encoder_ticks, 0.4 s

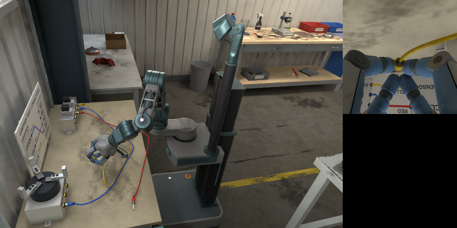R joints 2 -71 16 114 54 31 3, 575 218 109, 66 -21 -72, 70 53 49, 13, tips 0 -21 156, 17 0 155, 0 10 153, -11 0 153. Torso joints 500. Base. Camera 416 1074 928, -20 -80 -56, -98 19 7
2074,1243,2231,3347,2666,2403,2085,13,0,-21,156,17,0,155,0,10,153,-11,0,153,500,0,0,2048

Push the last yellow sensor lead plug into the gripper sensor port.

2042,1293,2310,3258,2550,2309,1984,0,0,-10,151,3,0,147,0,0,147,-1,0,147,500,0,0,2048
